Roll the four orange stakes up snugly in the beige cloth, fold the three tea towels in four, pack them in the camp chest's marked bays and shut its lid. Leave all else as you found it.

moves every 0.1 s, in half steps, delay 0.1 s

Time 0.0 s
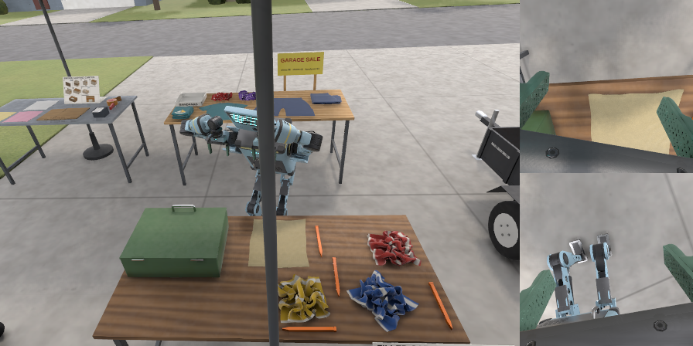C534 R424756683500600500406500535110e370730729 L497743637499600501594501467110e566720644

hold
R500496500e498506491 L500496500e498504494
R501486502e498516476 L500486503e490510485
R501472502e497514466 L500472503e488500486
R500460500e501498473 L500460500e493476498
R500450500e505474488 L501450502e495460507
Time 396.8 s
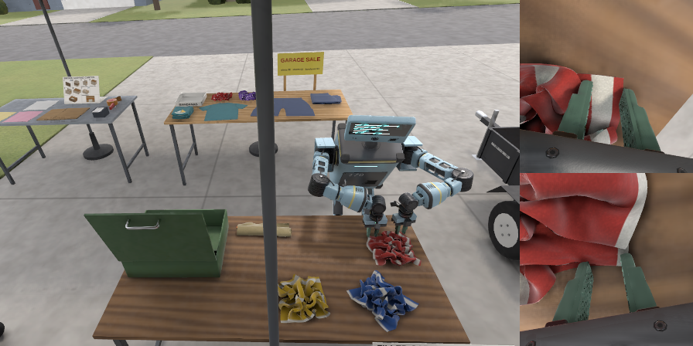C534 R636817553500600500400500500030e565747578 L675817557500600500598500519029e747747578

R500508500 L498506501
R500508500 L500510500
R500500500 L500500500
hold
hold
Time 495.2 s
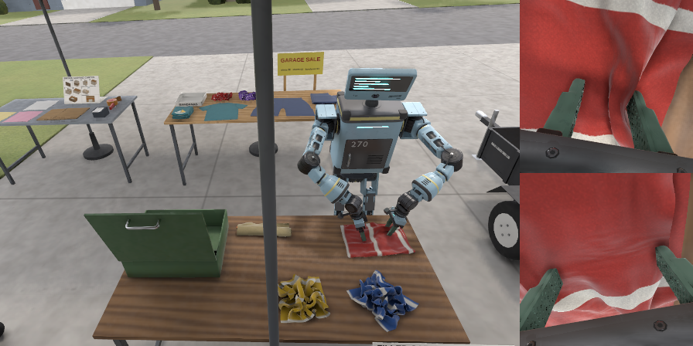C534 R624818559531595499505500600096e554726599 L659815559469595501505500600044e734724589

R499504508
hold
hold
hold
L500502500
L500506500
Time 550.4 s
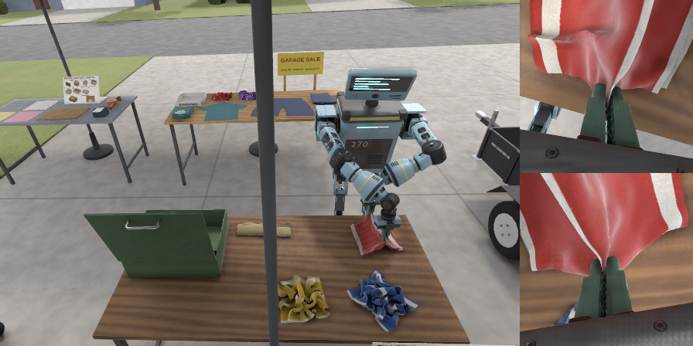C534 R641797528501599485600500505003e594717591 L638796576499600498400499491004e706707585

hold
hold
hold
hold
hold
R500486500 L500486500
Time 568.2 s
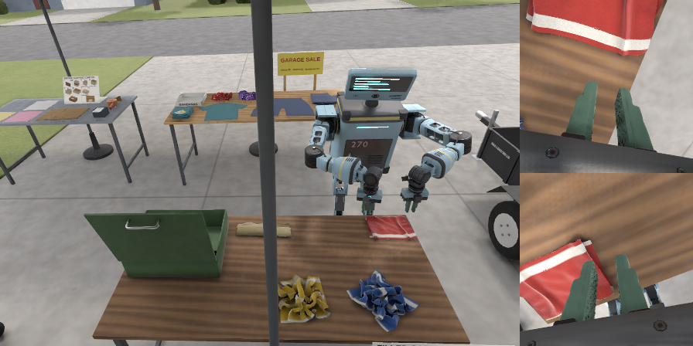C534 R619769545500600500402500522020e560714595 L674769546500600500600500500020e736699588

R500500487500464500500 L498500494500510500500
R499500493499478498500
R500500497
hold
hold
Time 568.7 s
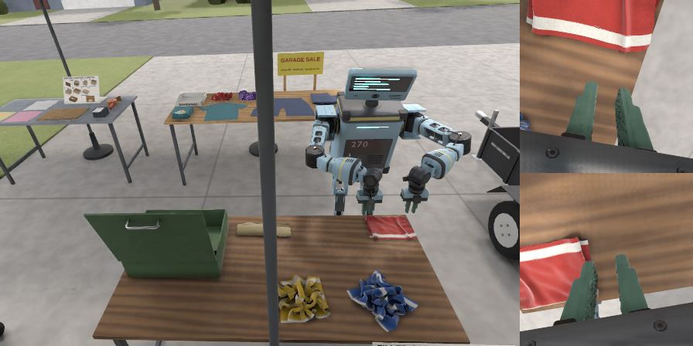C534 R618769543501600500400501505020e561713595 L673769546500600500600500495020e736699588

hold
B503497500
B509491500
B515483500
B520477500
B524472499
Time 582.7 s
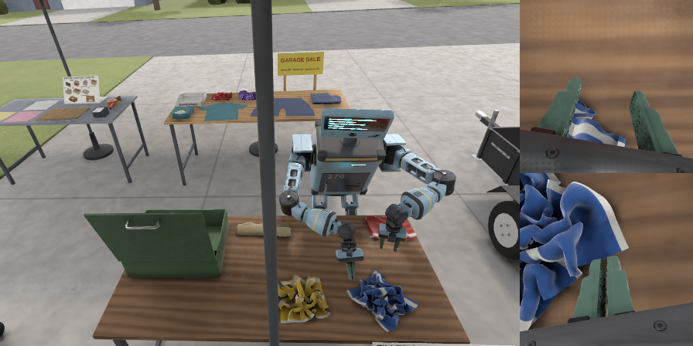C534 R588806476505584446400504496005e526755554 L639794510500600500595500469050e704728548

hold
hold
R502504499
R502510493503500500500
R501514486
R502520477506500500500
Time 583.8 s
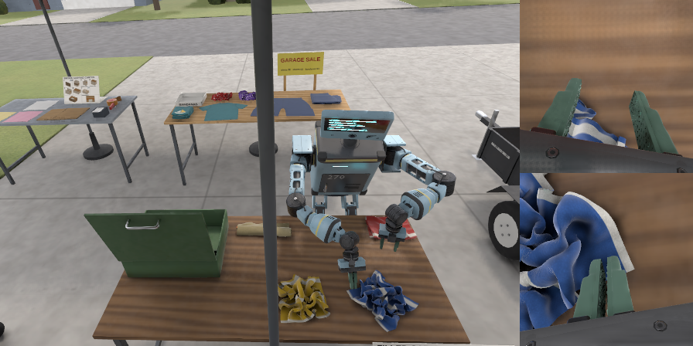C534 R589814468505587450400504497005e536758552 L639794509500600500595500469050e705729548

R500512494
hold
hold
hold
R500506500
R500510500
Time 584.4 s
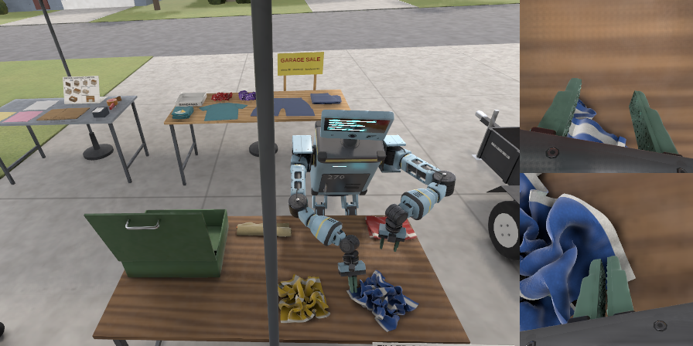C534 R588816467505586450400504497005e537759552 L639794510500600500595500469050e705729548

R500510500
R500508500
R500510500
R500500500500500500497
hold
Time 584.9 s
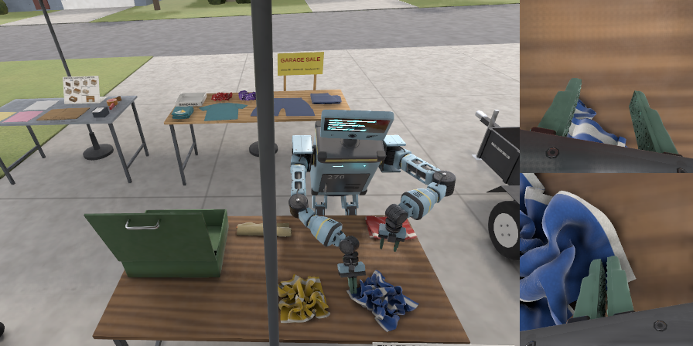C534 R589817467505586450400504497005e537759553 L639794510500600500595500469050e705729548

R500500500500500500507
R500500500
hold
hold
hold
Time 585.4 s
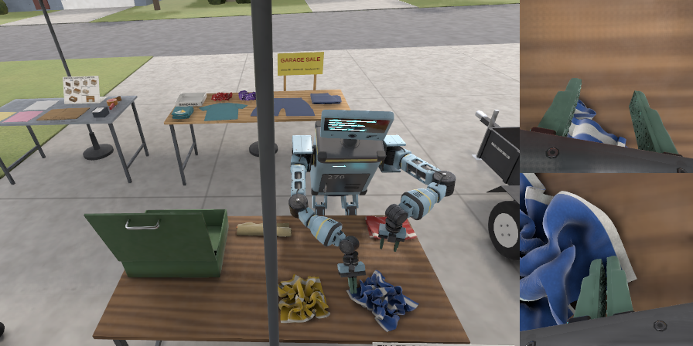C534 R589817467505586450400504496004e537759552 L639794510500600500595500469050e705729548

R500502500503502500500
R500504500
R500506500500500500500
R500508503
R497508508
R492508518
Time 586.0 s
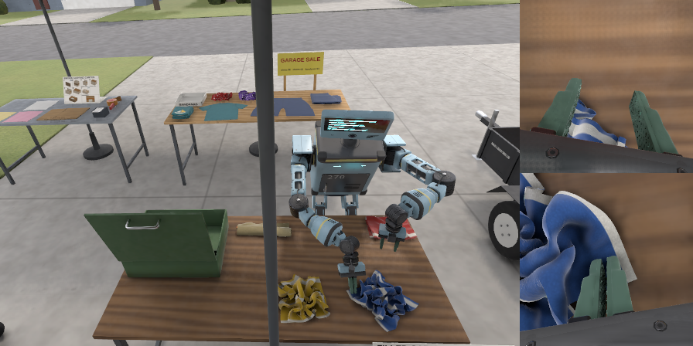C534 R589817467505586450400504497004e537759553 L639794510500600500595500469050e705729548

R485508531
R480506541
R478506545
R478508545
R478508548503500500500
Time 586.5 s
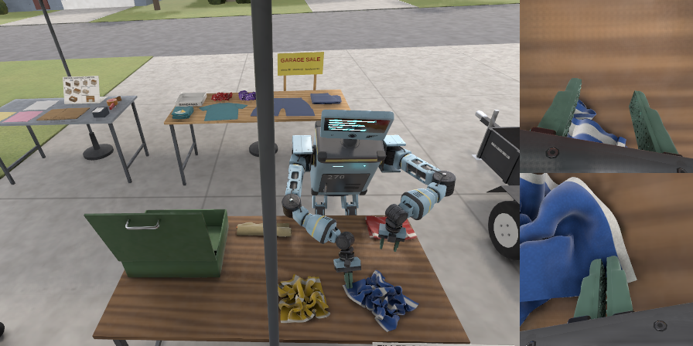C534 R585817476505586450400504497004e525761555 L639794510500600500595500469050e705729548

R478506548
R477508546
R475508545
R472508545
R472508545
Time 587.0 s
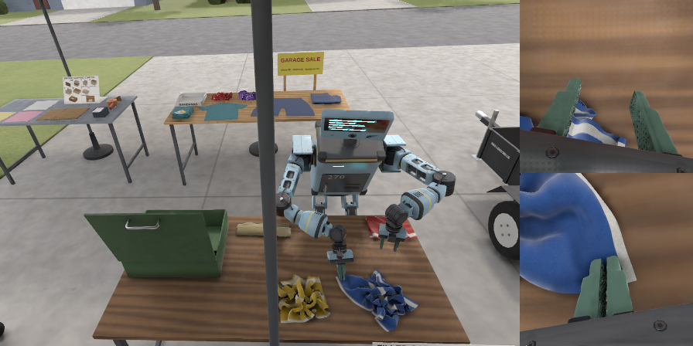C534 R580817487505586450400504497004e516761559 L639794510500600500595500469050e705729548

R472506545
R472508545
R471508543
R472508545
R472506545
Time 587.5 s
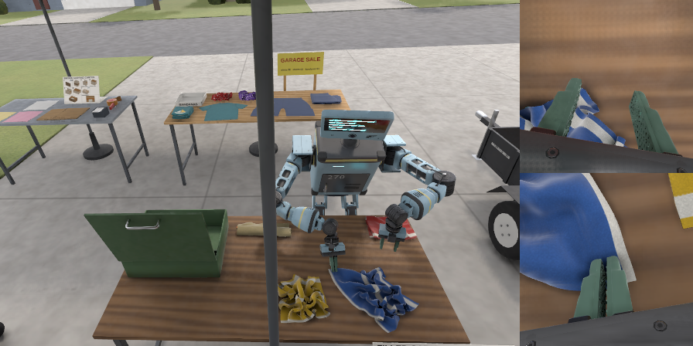C534 R573817498505586450400504497004e505761565 L639794510500600500595500469050e705729548

R474508543
R477508535
R482506528
R489506518
R494506508
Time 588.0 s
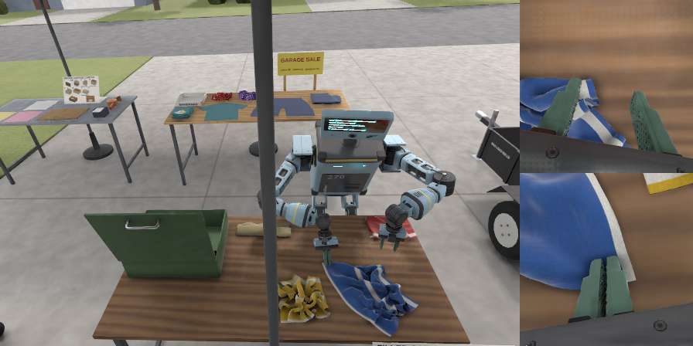C534 R567817508505586450400504497004e497761570 L639794510500600500595500469050e705729548

hold
hold
hold
L492506499496496501460
L482512497491492502460
L472520495486488502463
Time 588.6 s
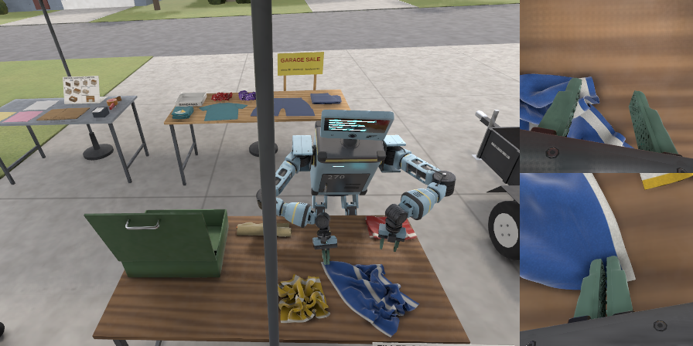C534 R567817508505587450400504497004e497761571 L638794510499600499596500470044e704729548

L466526495481486503500
L462530496480484504500
L462528493480484504500
L462526493480484504500
L462528493480484504500
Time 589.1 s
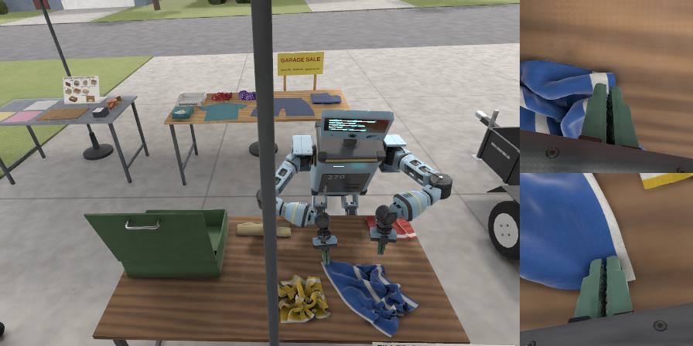C534 R567817508505587450400504497004e497761571 L628801508498598481599499485003e699733545

L465530490481486503500
L467532486486490502500
L472538479493494501500
L478542477
L483534477
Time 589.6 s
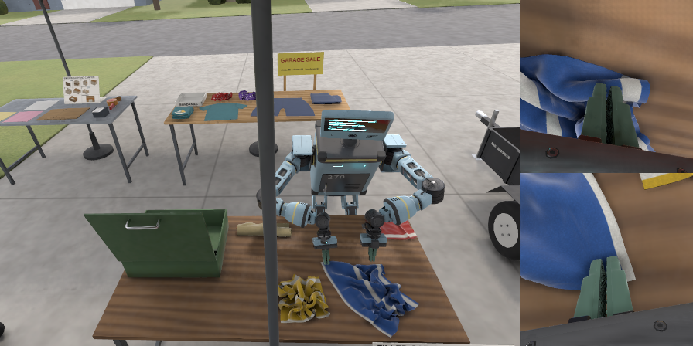C534 R566817508505587450400504497004e497761571 L620811504499595469600500495003e690739543

L486526483
L492514491
hold
hold
hold
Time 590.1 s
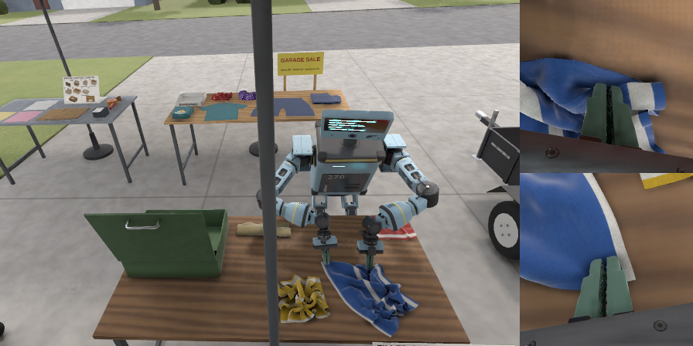C534 R567817508505587450400504497004e497761571 L617815501499595469600500495003e687741543

hold
L500504500
L500510500
L500512500
L500510500
L500508500
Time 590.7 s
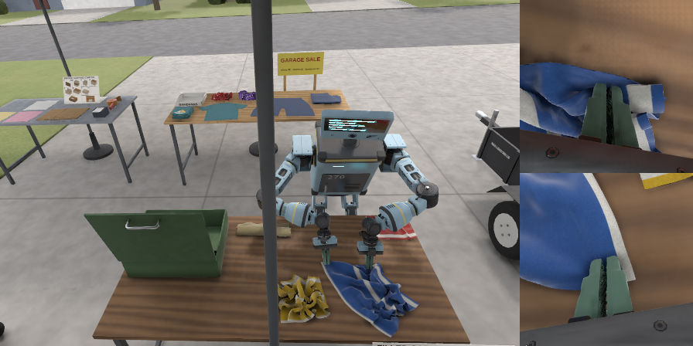C534 R567817508505587450400504497004e497761571 L617817501499595469600500495003e687742543

R500500500500500500500 L500500500
hold
hold
hold
hold
hold
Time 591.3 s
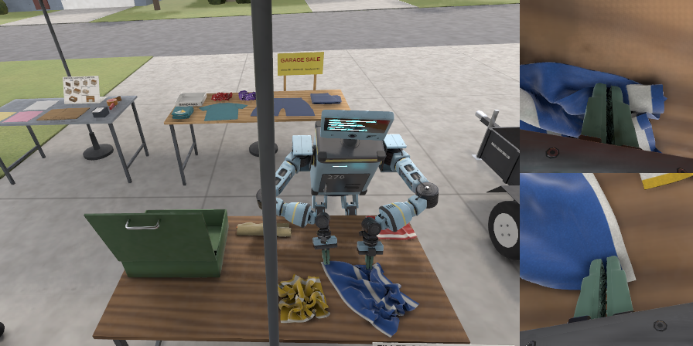C534 R567817508505587450400504497004e496761571 L617817501499595469600500495003e687742543

hold
R500502500 L500502500
R500504500
R500506500 L502504499
R498508501 L500504500
R495508507 L499504508
R489508518503500500500 L496504520
R482508531506500500500 L495504534
R476506539506500500500 L494504545
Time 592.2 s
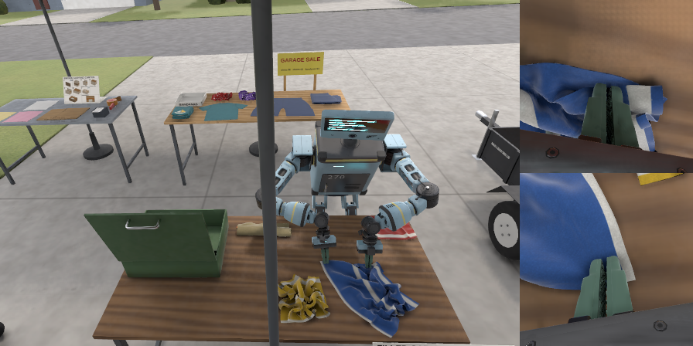C534 R565817512505587451400504497004e494761573 L617817505499595469600500495003e688742543

R475506542506500500500 L493504548
R475506542506500500500 L493504548
R475506542507500502500 L493504548
R475506542 L493504548500500500500
R475506542506500500500 L492504549
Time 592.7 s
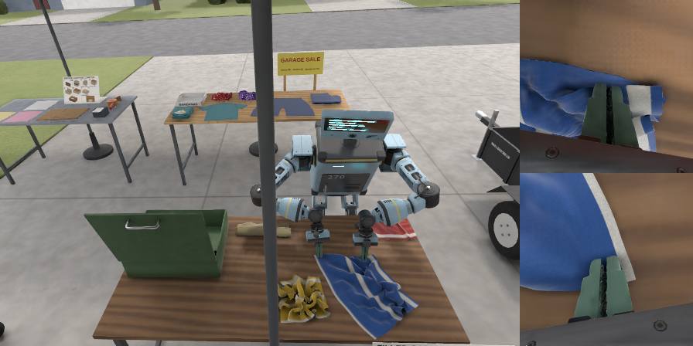C534 R559817522504589454400503497004e487760580 L615817517499595469600500495003e689742543

R475506542506500500500 L492504549
R477506544507502502500 L489504549503500500500
R477506544508502501500 L489504549
R478506542508500501500 L489504549503500500500
R480506544508500501500 L489504549
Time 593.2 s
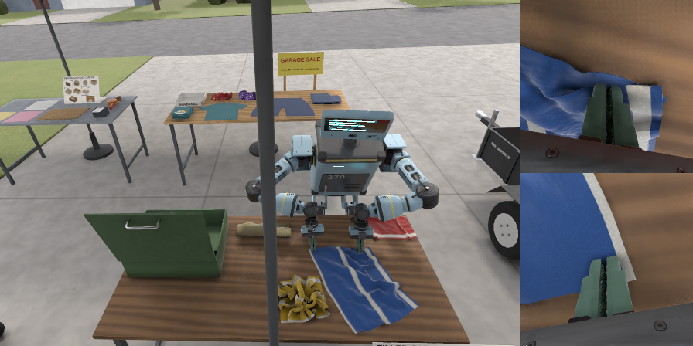C534 R553817532504591458400503498004e482758585 L613817529499595469600500495003e688743543

R480506544508502501500 L489504549503500500500
R480506544507502502500 L488504547
R480506544507502502500 L486504549504500499500
R478506542508502501500 L486504549
R483506536 L490504540503500500500
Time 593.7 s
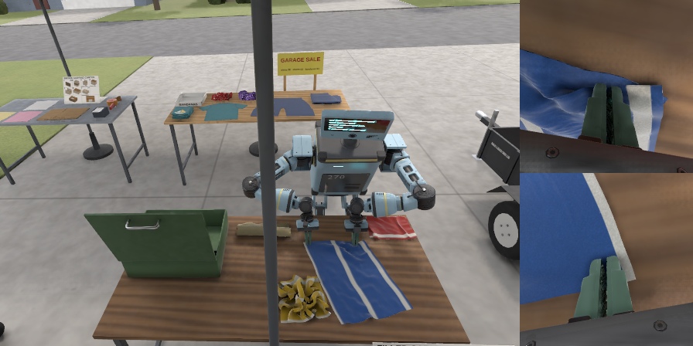C534 R548818543503593463400502499004e477756592 L610817541499596471600500496003e684745543

R488506526506500500500 L493504529
R492504515 L497504515
L500504506503500500500
L500504503
hold
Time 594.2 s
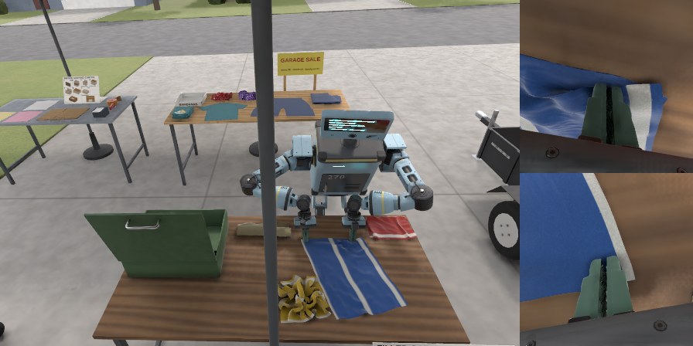C534 R546818548503594465400502499004e475755596 L609817546499596472600500495003e682746543

L500502503
L500498503
L501490504
L502482506503500500500
L503478510506500500500
L510488521516500500500
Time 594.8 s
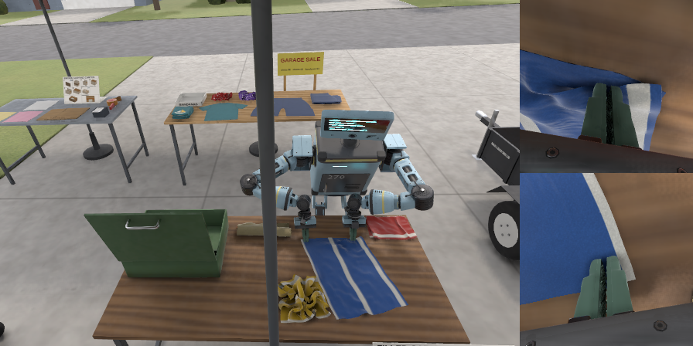C534 R546818548503594465400502499004e475755596 L610814547499596474600500495003e683744543

L515498530524500498500
L517504533528500499500
L520504533528500499500
L520506533530500498500
L518508530530500498500
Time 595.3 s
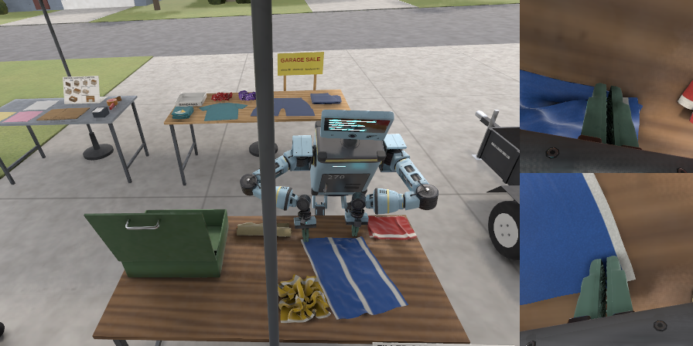C534 R546818548503594465400502499004e475755596 L614814555500600496600500495003e689746544

L513512518526500499500
L511516504518500500500
L508514491510500499500
L504506480504500499500
L500502476
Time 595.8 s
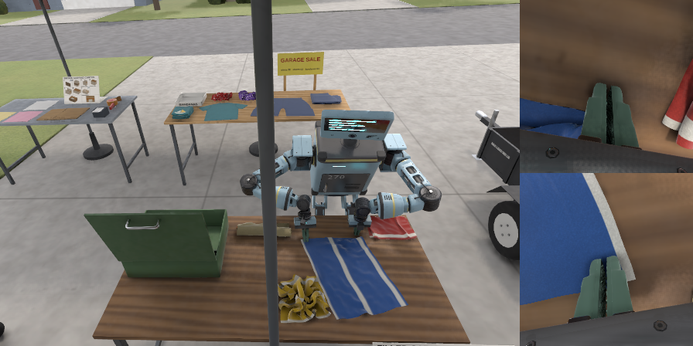C534 R546818548503594465400502499004e475755596 L617817557500599514600500495003e692749545

L498500473
L498500473
L499500474
L499500474
L498500476
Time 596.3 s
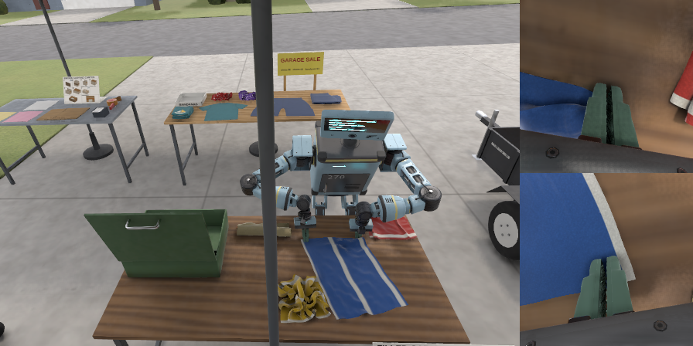C534 R546818548503594465400502499004e475755596 L617817551500599514600500495003e692749545

L499500480
L498500486
hold
L500500497
hold
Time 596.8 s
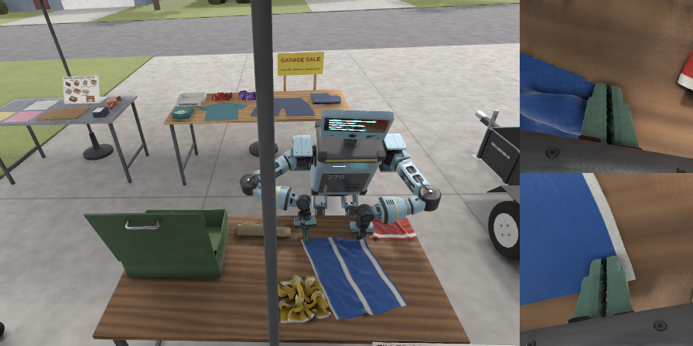C534 R546818548503594465400502499004e475755596 L617817546500599514600500495003e691749545

hold
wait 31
L499496508500500500540
L500488518500500500540
L496474517500500500540
L493462511500500500540
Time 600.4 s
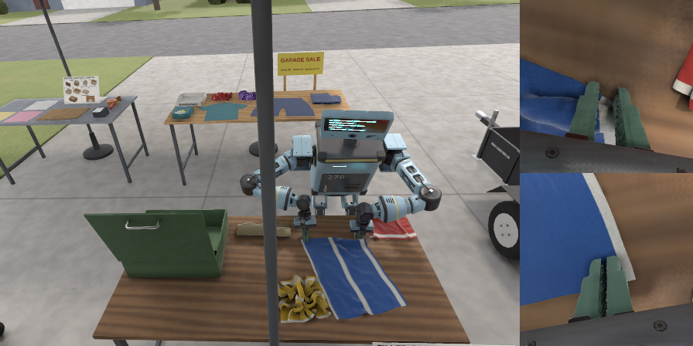C534 R546818548503594465400502499004e475755596 L617814549500599514600500495031e692747545

L491454508500500500529e493470495
L490452506e492466494
L491460505
L494474502502500499500
L497486500
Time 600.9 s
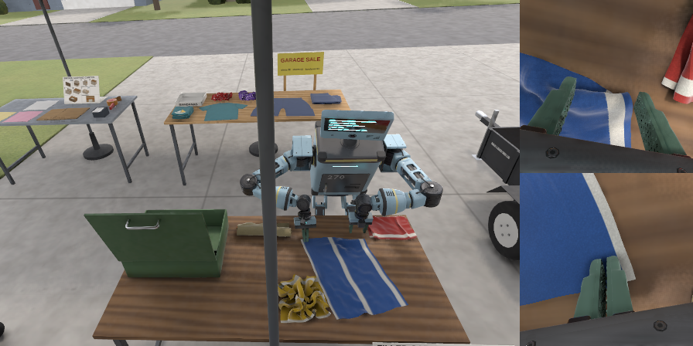C534 R546818548503594465400502499004e475755596 L615803550501599514600500495060e690741543

hold
L500500500
hold
L497502500500500500460
L492508499500500503460
L482516497498498507460
L470526496497498508463
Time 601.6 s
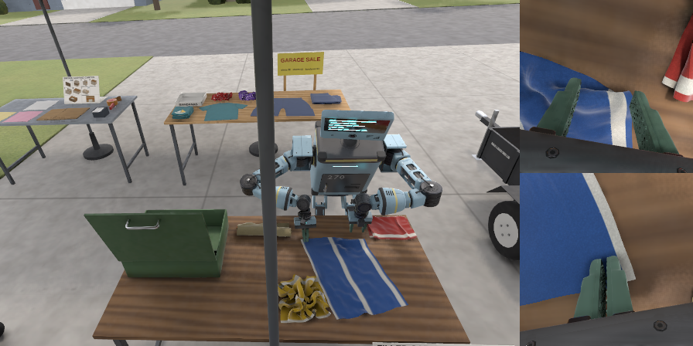C534 R546818548503594465400502499004e475755596 L613804550499599514600501495036e689742543

L462534496495500510500
L461538497496500511500
L466538497497500508500
L479534500497500505500
L489526499
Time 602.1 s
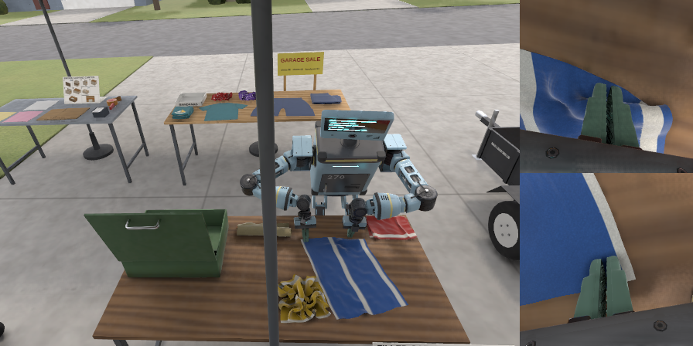C534 R546818548503594466400502499004e475755596 L605812550492599511600509496003e685747543

L497516500
hold
hold
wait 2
L499502498
L499506498
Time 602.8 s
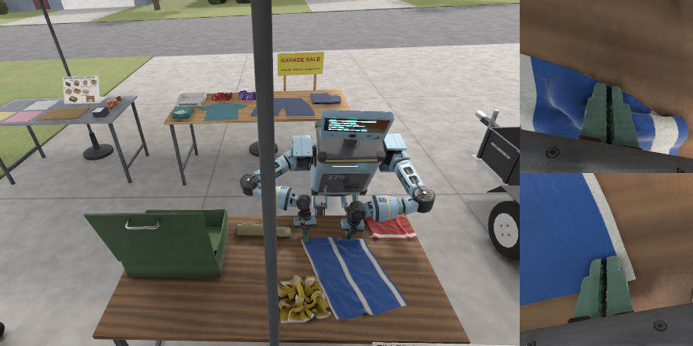C534 R546818548503594466400502499004e475755596 L603816550491599510599510496003e684750544

L500508500
L500508500
L500510500
L500510500
R500500500 L500500500
